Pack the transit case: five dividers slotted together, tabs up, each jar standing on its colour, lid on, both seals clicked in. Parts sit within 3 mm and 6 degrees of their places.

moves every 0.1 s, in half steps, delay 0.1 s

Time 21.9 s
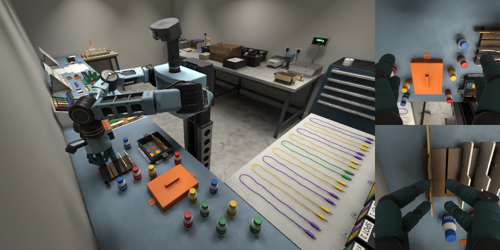C535 R380665408502600501579498562020t519483630i519518631m481518631r481482631e389585480 L421617359500600500439500579112t519566631i519434631m481434631r481566631e497561373

hold
hold
hold
hold
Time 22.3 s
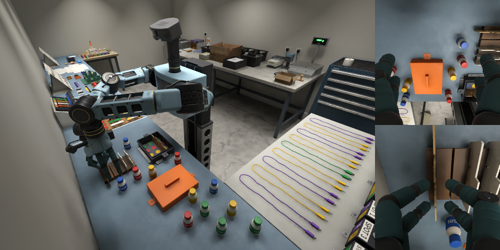C535 R379667407501600500579500562020t519483630i519518631m481518631r481482631e389587479 L421617359500600500439500579112t519566631i519434631m481434631r481566631e497561373

R498518499499500502500t500504500i500495500m500495500r500504500
R496534499
R496542499i500495500
R498534499t500504500i500495500m500495500r500504500
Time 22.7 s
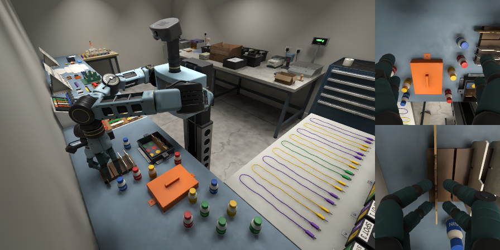C535 R378671406500600500579500562012t519486630i519514631m481514631r481485631e390590478 L421617359500600500439500579112t519566631i519434631m481434631r481566631e497561373

R499520502i500495500m500495500r500504500
R501510502t500504500i500495500m500495500r500504500
Rt500504500i500495500m500495500r500504500
Ri500495500m500495500r500504500
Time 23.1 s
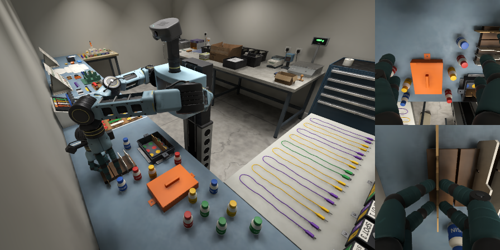C535 R378674406500600500579500562002t519491631i519508631m481509631r481490631e391592477 L421617359500600500439500579112t519566631i519434631m481434631r481566631e497561373

Rt500499500i500496500m500496500r500504500
R501496502t499500500i500499499m500499499r500501500
R501478502t500510495i500485492m500486492r500514493
R501454504t500519490i500473483m500473483r500527484
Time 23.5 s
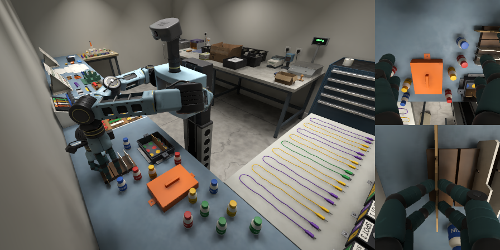C535 R378674406500600500579500562001t518490631i519507631m481507631r481491631e391592477 L421617359500600500439500579112t519566631i519434631m481434631r481566631e497561373

R503418505t500524485i500466474m500466474r500535474
R507392511t500523486m500467475r500534475
R528390525i500467475r500533476
R554406544
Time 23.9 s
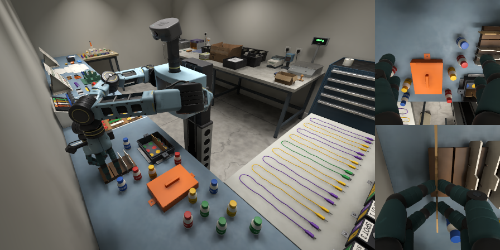C535 R378662406500600499579501562000t518493629i519505630m481505630r481493630e389585479 L421617359500600500439500579112t519566631i519434631m481434631r481566631e497561373

R585438570e481414555
R610464590e484418560
R629484605
R639494612
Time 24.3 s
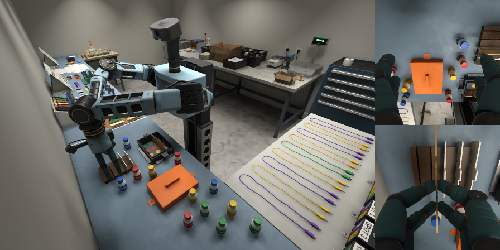C535 R392652416499600499579502562000t518493629i519505630m481505630r481493630e386571487 L421617359500600500439500579112t519566631i519434631m481434631r481566631e497561373

R641498613
R641500613
R641500613
R639502612
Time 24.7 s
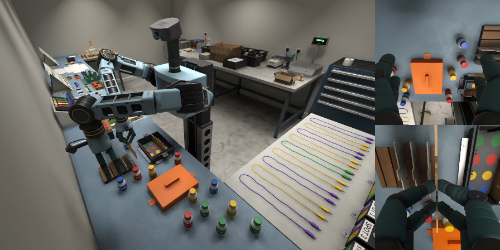C535 R417651436499600499579502561000t518493629i519505630m481505630r481493630e387559496 L421617359500600500439500579112t519566631i519434631m481434631r481566631e497561373

R627510604
R608522590e533472481
R577534563
R546542539
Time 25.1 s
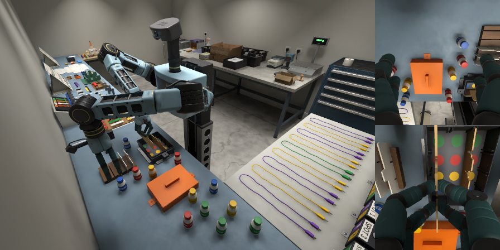C535 R433653449499600499579502562000t518493629i519505630m481505630r481493630e391554495 L421617359500600500439500579112t519566631i519434631m481434631r481566631e497561373

R521534519
R508520509
R501506504501500498500
hold
